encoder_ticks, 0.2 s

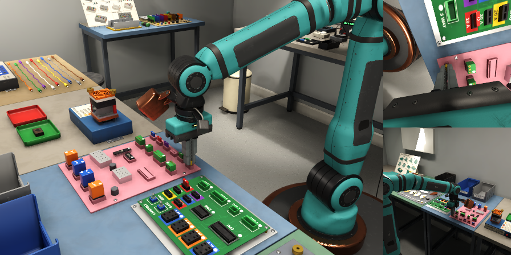R joints -1 -6 117 0 68 76, 575 9 26, 0 0 -100, 97 26 0, 4. Camera 838 751 512, -30 -84 -45, -94 34 0
2037,1983,3382,2047,2826,2912,4

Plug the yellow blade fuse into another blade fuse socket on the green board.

2035,1979,3368,2047,2845,2913,0
